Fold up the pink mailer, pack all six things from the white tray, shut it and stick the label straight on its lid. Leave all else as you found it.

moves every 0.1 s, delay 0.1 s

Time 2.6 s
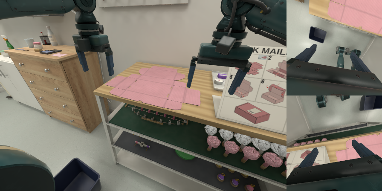C534 R548548328500600501406499534110e593522274 L451546355500600500594500466110e403500299 E520534

hold
E490504
E464515
E432529
E404541
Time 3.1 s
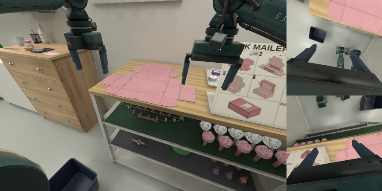C536 R540547331500600501404499527110e589521281 L442545352500600500596500473110e398499292 E516535

E395545
E407539
E438526
hold
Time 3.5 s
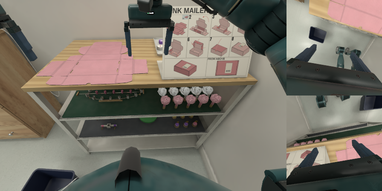C546 R495543342499600500401499487110e560517315 L397542321500600500599500514110e380495249 E493545

hold
hold
hold
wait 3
R500497500 L500497500
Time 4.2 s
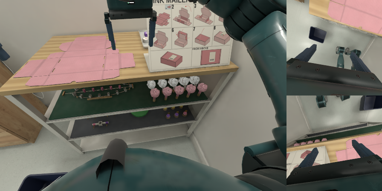C548 R487543341499600500402499480110e554517320 L391541314500600500598500521110e379495241 E489547

R500492500e500492500 L500492500e500492500
R500485500e500484500 L500485500e500484500
R500479500e500479500 L500479500e500479500
R500475500e499477499 L500475500e501478500
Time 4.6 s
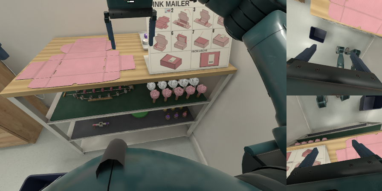C548 R487542341499600500402499480110e553517320 L391540314500600500598500521110e379495241 E489547

R500474500e499477499 L500474500e501477500
R500477500e500478500 L500477500e500478500
R500479500e500479500 L500479500e500478500
R500480500e500479500 L500480500e500479500
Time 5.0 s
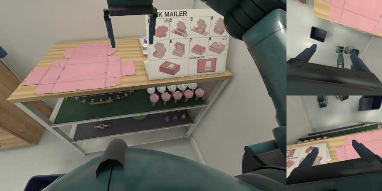C548 R487541341499600500402499480110e553517319 L391539314500600500598500521110e379495241 E489547

R500479500e500479500 L501479500e500479500
R500479500e500479500 L501478500e500479500
R500479500e500479500 L500479500e500479500
R500480500e500479500 L500480500e500479500
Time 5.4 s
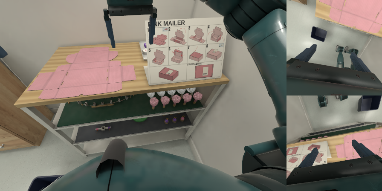C548 R487541341499600500402499480110e553517319 L391539314500600500598500521110e380495241 E489547

R500479500e500479500 L500479500e500479500
R500479500e500479500 L500479500e500479500
R500479500e500479500 L500480500e500479500
R500480500e500479500 L500480500e500479500
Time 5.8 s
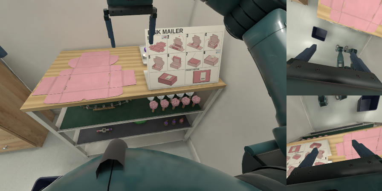C548 R487541341499600500402499480110e553517319 L391539314500600500598500521110e380495241 E489547

R500483500e501481501 L500482500e499480500
R500488500e502485501 L500488500e498484500
R500494500 L500495500e498491500
hold
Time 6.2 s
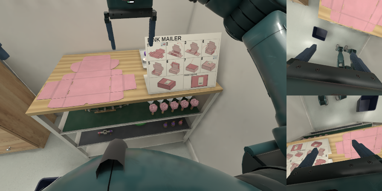C548 R487542341499600500402499480110e553516320 L391540314500600500598500521110e379494241 E489547

hold
hold
R500499500
hold
B503503499
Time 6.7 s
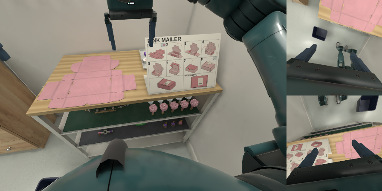C548 R487543341499600500402499480110e554517320 L391541314500600500598500521110e379495241 E489547

B508508498
B515515497
B521521496
B526526495
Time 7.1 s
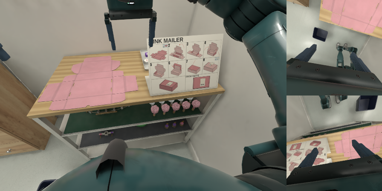C548 R487543341499600501402499480110e555517319 L391541314500600500598500521110e380495240 E489547

B530530493
B534533493
B536535492
B536536492
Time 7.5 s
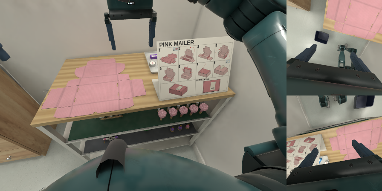C548 R487543341499600500402499480110e556517318 L391541314500600500598500521110e381495239 E489547

B535535492
B534533493
B531530494
B526526495
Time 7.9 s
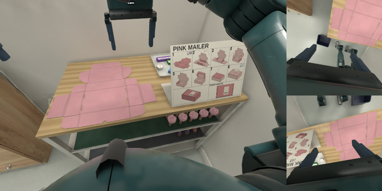C548 R487543341499600500402499480110e556517318 L391541314500600500598500521110e381495239 E489547

B520521495
B515515496
B509509498
hold
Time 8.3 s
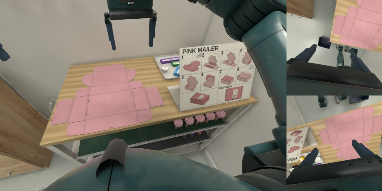C548 R487543341499600500402500480110e554517319 L391541314500600500598500521110e380495240 E489547

hold
hold
hold
hold
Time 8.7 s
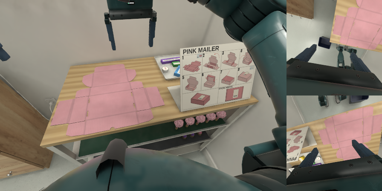C548 R487543341499600500402499480110e553517320 L391541314500600500598500521110e379495241 E489547

hold
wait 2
L499500500
L497499498500499500500
L494498496501498501500
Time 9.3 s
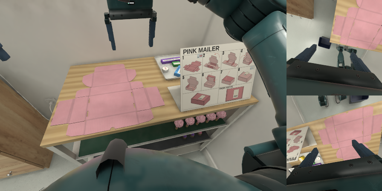C548 R487543341499600500402499480110e554517320 L391541314500600500598500521110e379495241 E489547

L490498494501497501500e499498491
L486497492501497501500e499498488
L483496489501496501500e498498485
L480496486501495501500e497499482
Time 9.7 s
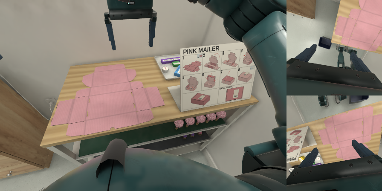C548 R487543341499600500402499480110e554517320 L387540312499600501597501525110e378494237 E489547

L478497483502494501500e496500480
L476498481502493501500e496502477
L475499479502492500500e496503475
L474500477502492499500e495505474
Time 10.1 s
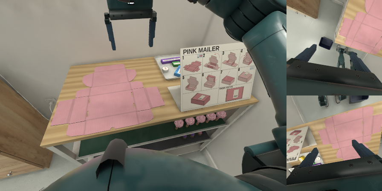C548 R487543341499600500402499480110e554517320 L379539306498600503595501532110e377495229 E489547

L474502475502492499500e495507473
L475505474502492499500e495509472
L476509473502492498500e495512472
L479512474502493496500e495515473
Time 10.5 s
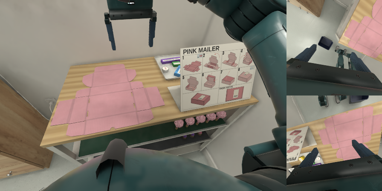C548 R487543341499600500402499480110e554517320 L368540296498600506590499543110e374498217 E489547

L481515475502494495500e494518474
L485518477502494495500e494520476
L489522479502495494500e494522478
L493524482501497493500e494524482
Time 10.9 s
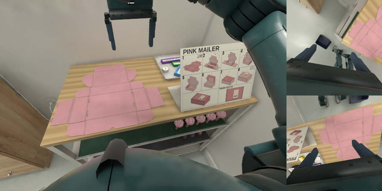C548 R487543341499600500402499480110e554517320 L359546284505599511585491552110e372506206 E489547

L497525486501499493500e494525486
L501527491501500493500e494526489
L505527495502500493500e494527491
L509526499502502493500e493527497
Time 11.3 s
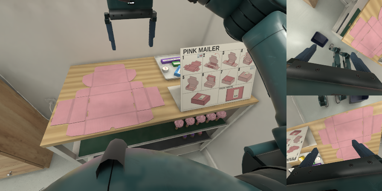C548 R487543341499600500402499480110e554517320 L358555278513598513582482554110e369516199 E489547

L512525502501504494500e493526501
L515524506501505494500e493525505
L517521508501505495500e494523506
L518519510501506495500e494522509
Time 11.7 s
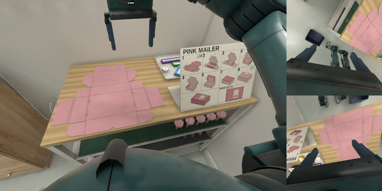C548 R487543341499600500402499480110e554517320 L363568279525596515582471549110e367527198 E489547

L519516511501507496500e495517509
L519514512501508497500e495515511
L519512512501508498500e495512512
L519509511501507499500e495510513
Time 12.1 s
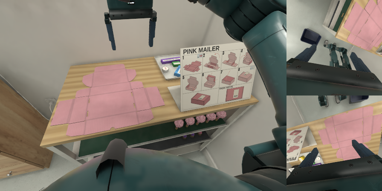C548 R487543341499600500402499480110e554517320 L371575283531594513585466540110e365535202 E489547

L518507511501507499500e496507512
L516506510500507499500e496506513
L514505509500506500500e498504512
L513503508500506501500e498503510
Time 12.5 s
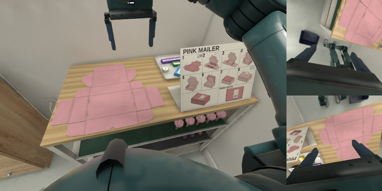C548 R487543341499600500402499480110e554517320 L378578288534593511588464531110e363538208 E489547

L511502506501505501500
L509502505501504501500
L507501504500503501500
L505501503500503500500
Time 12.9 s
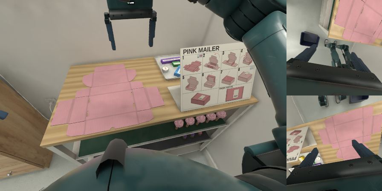C548 R487543341499600500402499480110e554517320 L383579291534594509591465524110e362539211 E489547

L504500502
hold
hold
hold
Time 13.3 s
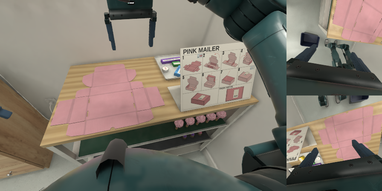C548 R487543341499600500402499480110e554517320 L385579292534594508591465522110e362540213 E489547

R505524516500500500460e507500500 L502511526499500504460
R510547532500500500460e512505501 L505521552498500508460
R513559541500500500460e510516504 L509527566497500509460
R513559540500499500460 L508526566498499510460
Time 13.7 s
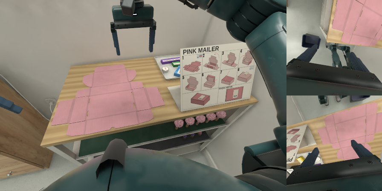C547 R489552348500600500402500480100e556517320 L386584302529596507593470522099e362543225 E489547

R512558537500499500460 L507525563498499510460
R512557538500499500460 L507525563498500510460
R513559540500499499460 L508526566498500510460
R512557539501499499460 L508526564499500510460e536504561
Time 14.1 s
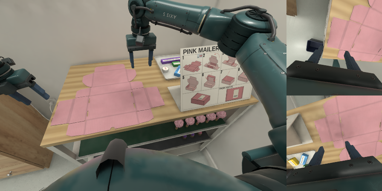C548 R494577364500600500402499478064e556529323 L389594329516599503596484523063e368549253 E489547

R511553535501499500460 L508524559499500509460e541499557
R510549532501500500460 L506522555499499509460e548500554
R508536524501500500463 L505516541499499507464
R503518511 L503508520
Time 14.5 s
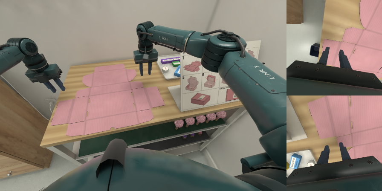C548 R499599379500600499402500478028e548541323 L392604353503600500597497524027e386550278 E489547

L500501505
hold
hold
hold
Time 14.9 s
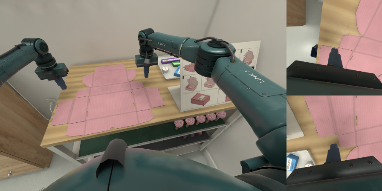C548 R499604382500600500403500477000e546544323 L392606358500600499597500524000e392550283 E489547

R500514501 L501514500500501500500
R499527500 L503527500
R499534500 L504534501500501500500
R500531500 L504530501
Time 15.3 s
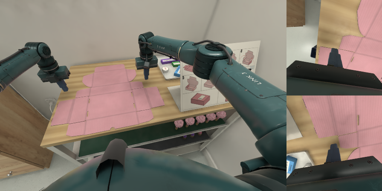C548 R499609382500600500403500478000e544546323 L393612358500600499597500523000e392553283 E489547

R501523499 L503523500
R500516500 L501516500
R500512500 L500512500
R499511499 L500510500
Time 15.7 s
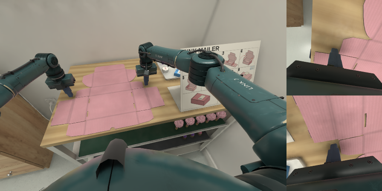C548 R499619382500600500403500478000e542552322 L394621358500600500597500522000e395558284 E489547

R498507496 L503507498
R495504492 L505504494
R489503486 L499504488
R483503481499500500500 L490504482
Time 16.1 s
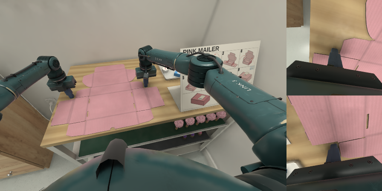C548 R499622381500600501402500478000e543553322 L394624358499600500597501522000e394559283 E489547

R479503478 L482504479499500500500e478499481
R477503478 L479504478
R477503479 L478504478
R479503480 L481504480
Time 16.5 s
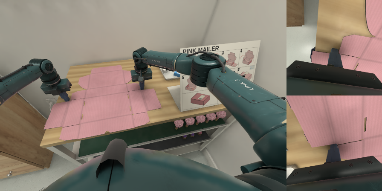C548 R492622374501600501402501478000e544552322 L389624351499600501598500522000e386558276 E489547

R486503486 L486504486
L493504493
hold
hold
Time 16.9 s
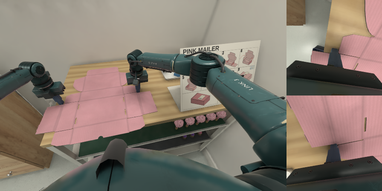C548 R487622370501600501402501478000e543552322 L385624346500600501598500522000e381559271 E489547

R500495505 L495501503
R499487510499501501500 L493498509499501500500
R480485509 L493498513
R457490501 L498498511
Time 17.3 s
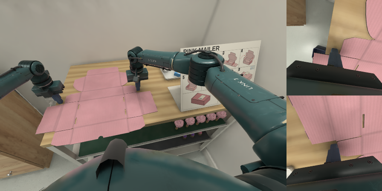C548 R487620371500600500402500479000e542551322 L384623348500600500598500522000e383558273 E489547

R445496496504500500500 L499499508
R449502494514500502500
R456506494522500504500
R469507495520500505500 L501500500
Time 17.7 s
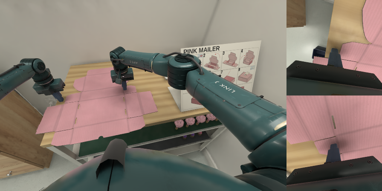C548 R466618370498599512402501479000e525551318 L383623351500600500598500521000e387558277 E489547

R483509496 L501501500
R495509499503499501500 L504503501
L508502502
R501503500 L509501502
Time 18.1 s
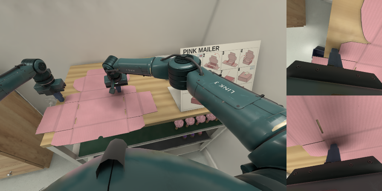C548 R459621369495596526402500479000e526551318 L384624351500600500598500521000e387558277 E489547

L505500501
L504498501500500498500
L504494502501500495500
L505488502504500490500
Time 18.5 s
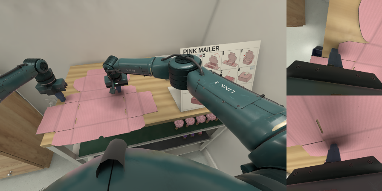C548 R460621369495596526402500479000e526551318 L385623352501600500598499521000e387558277 E489547

L507483502508500485500
L511481503511499481500
L516479504513499479500
L522479505513498481500
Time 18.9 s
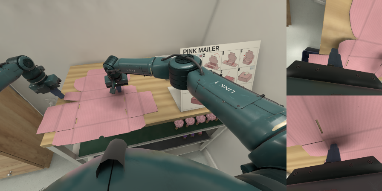C548 R460621369495596526402501479000e526551319 L388616352522597512595476521000e382558272 E489547

L528483506512497487500e487503481
L533489507510497495500
L534494508509497502500
L532499507506497507500
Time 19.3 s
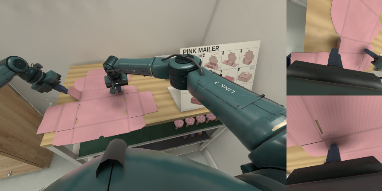C548 R460621369495596526402501479000e526551318 L399610355534590528590460519000e377560264 E489547

L531506507501498510500
L529514507499500510500
L525521506498500507500
R499500499 L519524504499500504500
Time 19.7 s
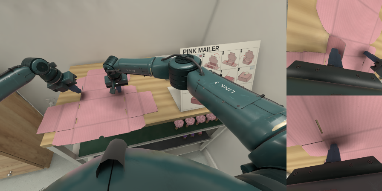C548 R460621369495596526402501479000e526551318 L412613358521593531594472520000e379561267 E489547

R499493499 L512523503
R513489502493501499500 L507518502
R540490509482501496500 L504510500
R561496514476500495500 L503505500
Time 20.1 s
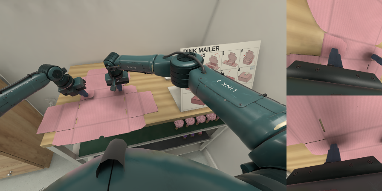C548 R464618370496598519402500479000e527550319 L417621359519593531594474520000e383564270 E489547

R567503514483500497500 L502503500
R560509511 L501503500499500500500
R537511507
R512511502
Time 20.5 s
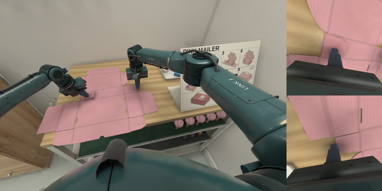C548 R489619375500600500402500479000e538551322 L417621359518593531595475521000e383565270 E489547

R490507498
R482503497
R486500498
R492499498500500501500
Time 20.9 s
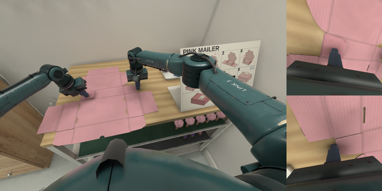C548 R486622375501600500402501479000e537552321 L417621359518593531595475521000e383565271 E489547

R494496498499499504500
R493491498499499508500
R491486498500500515500
R488483497501501521500
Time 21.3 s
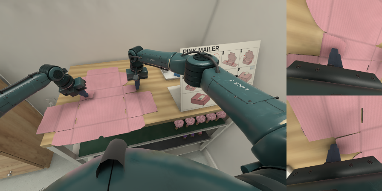C548 R486619375495600500402495479000e539552322 L417621359518593531595475521000e383564270 E489547

R484480496502502525500
R479479495503502525500
R472482494505502520500
R466487492507503513500
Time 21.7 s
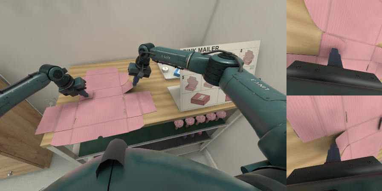C548 R480610374463593505408465481000e555552323 L416621359518593531595475521000e383564271 E489547

R462493491509503505500
R462501491509503498500
R463513491506501492500
R466526492502500489500
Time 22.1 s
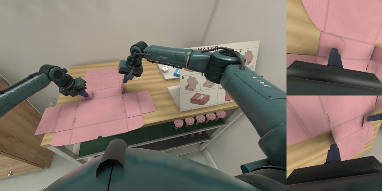C547 R467603372459589519409463480000e555550324 L416621359518593531595475521000e383565271 E489547

R472537494500500489500
R482545497499501491500
R487536499500501496500
R490519498
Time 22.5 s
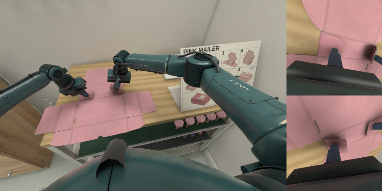C548 R456615368470593519406474479000e539552321 L417621358518593531595475521000e383564270 E489547

R494513498
R497502500500500499500 L501499500
R500478500500500496500 L499479499498500503500
R505456500500500493500 L495457497497501507500e496475506
